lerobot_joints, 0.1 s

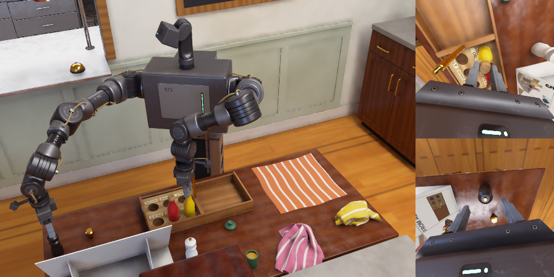R joints 100 20 -130 38 -73 35 -20, 677 -394 141, 0 0 -100, -77 -64 0, 70. L joints 112 7 -115 116 -61 11 -74, 431 65 150, 0 0 -100, 100 0 0, 25. Torso joints 765. Base. Camera 1634 423 1272, -80 -18 -57, -19 98 -4
{"right_j1.pos": 99.6, "right_j2.pos": 20.0, "right_j3.pos": -130.3, "right_j4.pos": 37.6, "right_j5.pos": -73.3, "right_j6.pos": 34.6, "right_j7.pos": -20.2, "right_grip.pos": 63, "left_j1.pos": 111.8, "left_j2.pos": 7.2, "left_j3.pos": -114.8, "left_j4.pos": 115.7, "left_j5.pos": -61.1, "left_j6.pos": 10.6, "left_j7.pos": -73.7, "left_grip.pos": 23, "t1.pos": 764.7, "forward.pos": 0.0, "left.pos": 0.0, "turn_left.pos": 0.0}

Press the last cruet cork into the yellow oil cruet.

{"right_j1.pos": 99.6, "right_j2.pos": 19.9, "right_j3.pos": -130.2, "right_j4.pos": 37.5, "right_j5.pos": -73.3, "right_j6.pos": 34.5, "right_j7.pos": -20.2, "right_grip.pos": 63, "left_j1.pos": 111.2, "left_j2.pos": 7.1, "left_j3.pos": -115.1, "left_j4.pos": 115.5, "left_j5.pos": -61.0, "left_j6.pos": 10.0, "left_j7.pos": -73.9, "left_grip.pos": 14, "t1.pos": 764.7, "forward.pos": 0.0, "left.pos": 0.0, "turn_left.pos": 0.0}
